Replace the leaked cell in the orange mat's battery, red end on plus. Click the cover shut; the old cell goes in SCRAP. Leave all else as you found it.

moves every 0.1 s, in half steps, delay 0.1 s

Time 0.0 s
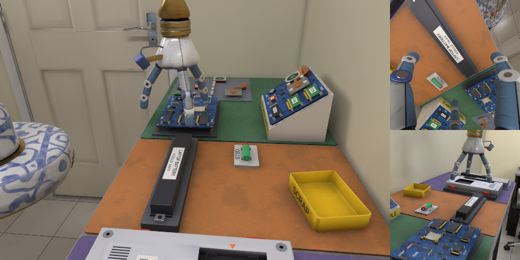C527 R493564402500600500471500596142t500418647i571541647m429541647e422464394

hold
R500500498500504500500t500501501i498499501m502499501
R500500498500512500500t500512504i484491505m516491505
R499502496500526500500t500503500i498499500m502499500
R499504494500538500500t500502498i499499498m501499498
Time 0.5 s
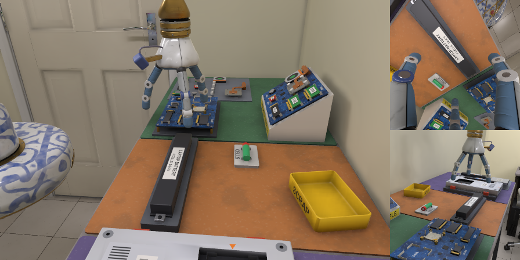C527 R493564402500600500477500597133t500424649i564537649m436537649e422464394

R499504492500546500500t500498498i503502497m497502497
R499504490500550500500t500502499i500500498m500500498
R499504490500552500500t500504499i497498499m503498499
R499504490500552500500t500505500i496498500m504498500
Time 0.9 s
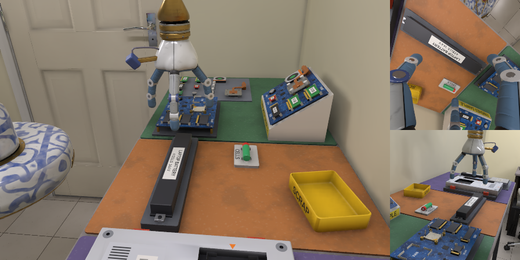C527 R493565400500600500510500599134t500425647i565537647m435537647e422464395

R499504492500552500500t500504500i496498500m504498500
R499504490500552500500t500504500i496497500m504497500
R499506490500552500500t500506500i496497500m504497500
R499506490500552500500t500503500i496497500m504497500
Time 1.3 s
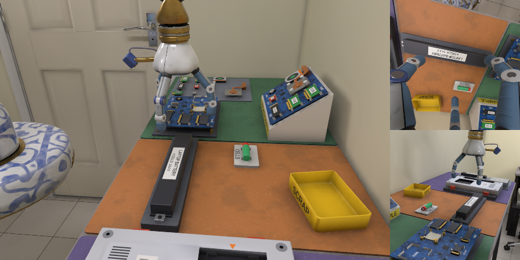C527 R493566398500600501547500588122t500430647i560534647m440534647e422464396

R497504492498552500500t500506500i495498500m505498500
R499504490498552500500t500502500i495498500m505498500
R499504490500550500500t500507500i495498500m505498500
R499504490500550500500t500502500i496497500m505497500
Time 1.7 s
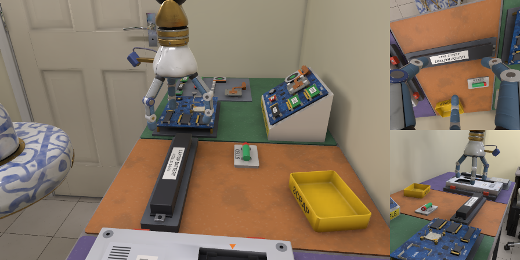C527 R492567396500600500577501564111t500436647i554532647m446532647e422465397

R499504492500552498500t500507500i496497500m504497500
R499504490500552498500t500502500i496497500m504497500
R499506490500552500500t500507500i495497500m505497500
R499508490500552500500t500502500i495498500
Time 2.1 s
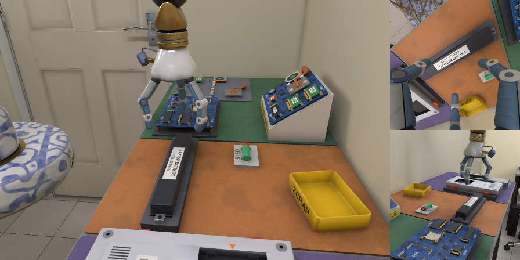C527 R492568394500600500595500532099t500441647i550528646m451528646e422465397

R499526490500550500500t500507500i495498500m505498500
R496552488500548500500t500507500i495497500m505497500
R499562490500538500500t500509500i496497500
R499554492500524500500t500507500i496497500m504497500
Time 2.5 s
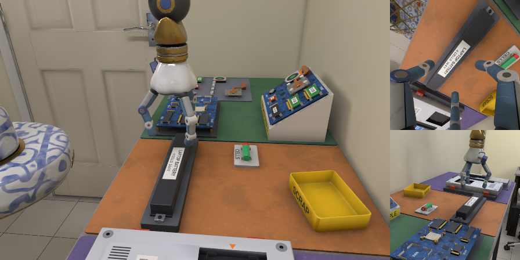C527 R492575392500600500600500496086t500449647i544526646m456525646e425466399

R499532496500510498500i496497500m504498500
R500514498t500507499i489494499m511494499
R500502500500500500500t500520495i474485493m526485493
Rt500505499i494497499m506497499
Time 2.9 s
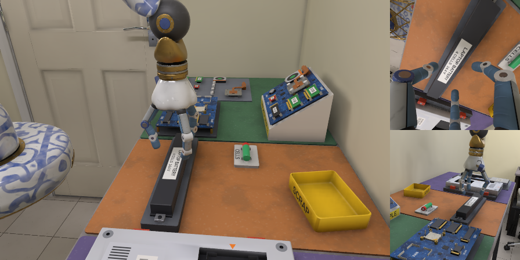C527 R491581391500600500599500489068t500457646i536521646m464521646e429468400

Rt500494501i507504501m493504501
hold
Rm491505502
hold
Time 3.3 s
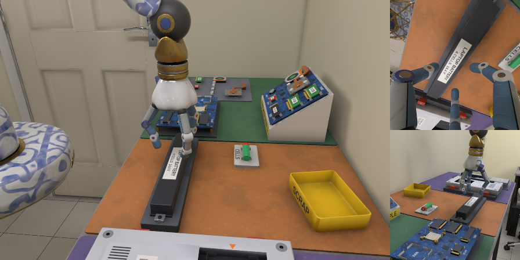C527 R492581391500600500599500489070t500456646i537521646m463521646e429468400

hold
hold
R500512502
R503528504
R505546503
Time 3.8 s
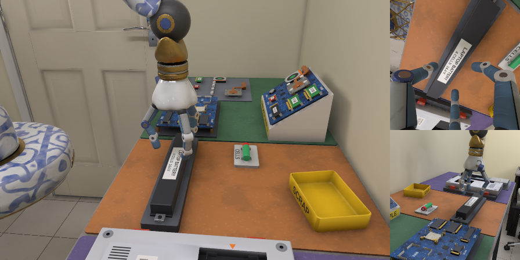C527 R492582391500600500599500489073t500455646i538522646m461522647e429469400

R503556504502502500500
R500550502
R500536500
R500518500
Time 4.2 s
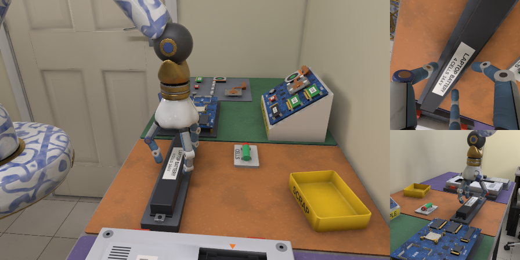C527 R492592392500600500599501488073t500455646i538522646m461522647e436473401

R500506500
hold
Rt500503500i498499500m503499500
Rt500508500i493496500m507496500
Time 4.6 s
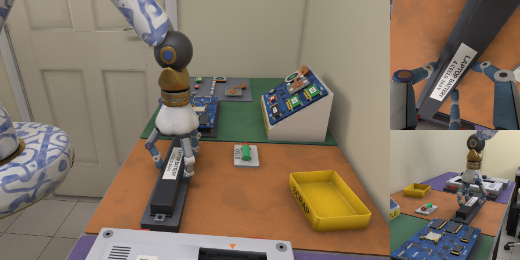C527 R492595392500600500599500488073t500455646i538522646m461522647e437474401

Rt500512500i490494500m510494500
Rt500512500i490494500m511494500
Rt500502500i490494500m511494500
Rt500498500i490494501m504498500
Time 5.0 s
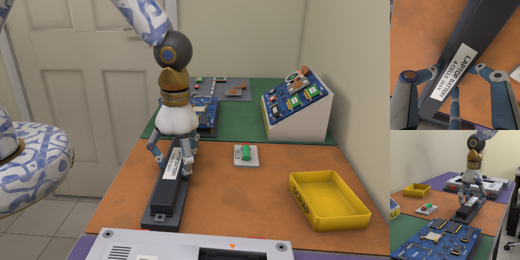C527 R492594392500600500599500488054t500464647i530517646m471517647e437474401

Rt500510497i492495497m508494496
Rt500527491i477486488m523485487
Rt500540481i465478474m536477474
Rt500541478i465475471m536475471
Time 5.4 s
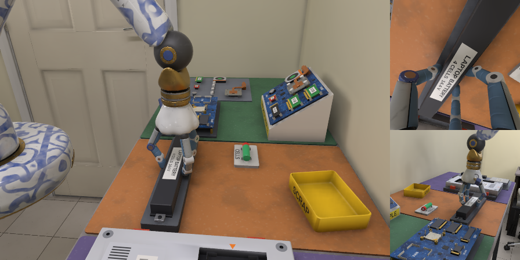C527 R492595392500600500599500488041t500465647i520516645m480516644e437474401

Rt500543477i472474476m529474476
R502488500t500541479i481473481m520473481
R502476500i482473482m517472482
R500460500i484472482m516472482
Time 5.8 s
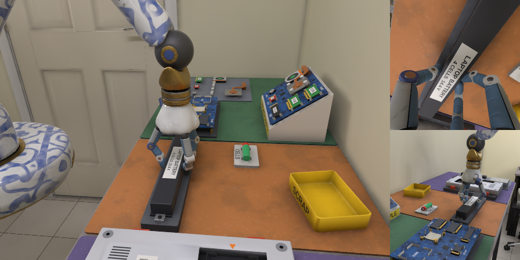C527 R492594392499600500599501488031t500465646i510515641m491515641e437474401

R500452498t500542478m515472482
R500454498i485472483m514471483
R500464500i486471483
R500480502i487471484m512470484
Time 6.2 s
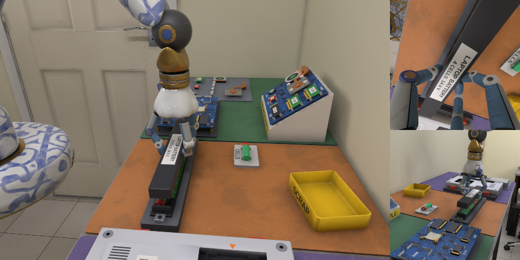C527 R492585392500600501599500488031t500465646i510515641m491515641e432470400

Ri476477477m524476476
hold
hold
R484498500t500541479i481476481m519475480
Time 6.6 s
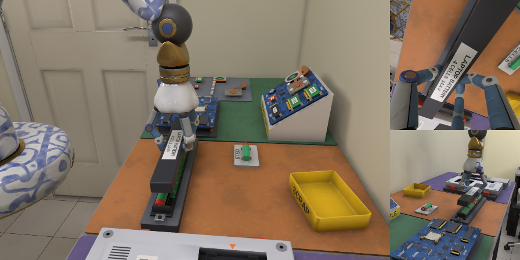C527 R492583392500600500599500488029t500466646i506515640m495516640e430469400

R464498503
R434498507
R413502512
R405520511
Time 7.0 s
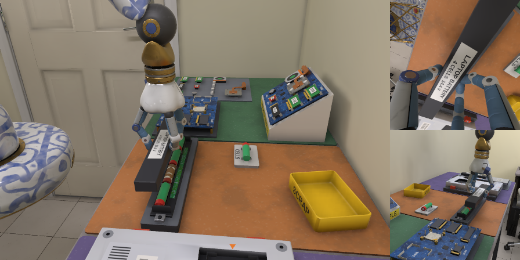C527 R485583393500600501599500488029t500465646i506515640m495516640e425466399

R415542512i482475480m518474479
R447566507
R480576503
R496564501
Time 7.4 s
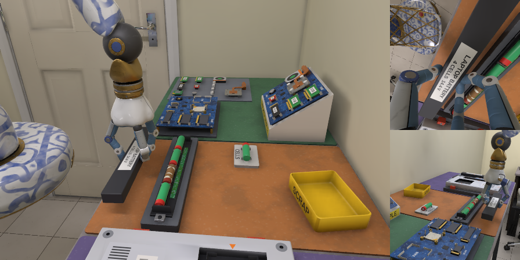C527 R468593395500600500599500488029t500465646i506515640m495515640e420464399

R500540500t500533486i483482485m517481485
R498516500t500512497i495493496m506493496
R500506500t500499500i501500500m499500500
Rt500498500i501500500m499500500
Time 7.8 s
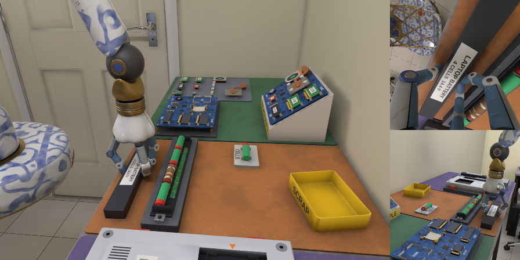C527 R468600395500600500599500488030t500465646i507516640m494516640e428468400

Rt500498500i501500500m499500500
Rt500498500i502500500m498500500
Rt500497500i503501500m497501500
Rt500496500i503501500m496501500
Ri503501500
